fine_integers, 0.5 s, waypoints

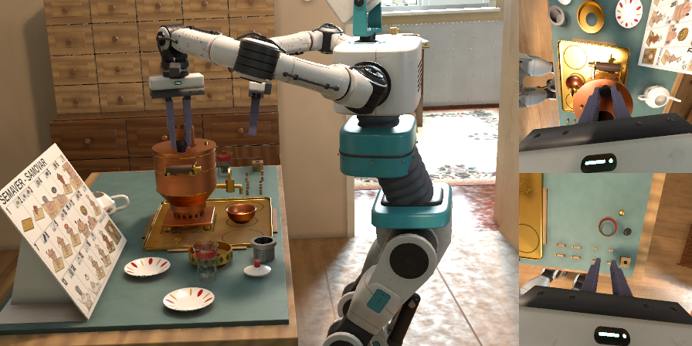R 459 -206 166, 14 4 -99, 26 -97 0, 24. L 496 299 254, 0 0 -100, 87 50 0, 25. Base. Camera -182 1933 675, 27 -92 -28, -96 -27 -4
45926,-20576,16586,-30874,-4003,-2231,2435,49621,29916,25391,15727,27125,-15,2526,0,0,0

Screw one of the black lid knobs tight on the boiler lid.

45951,-20550,16560,-30878,-4006,-2218,2435,49615,29930,25003,15881,27098,-33,4026,-1,4,3
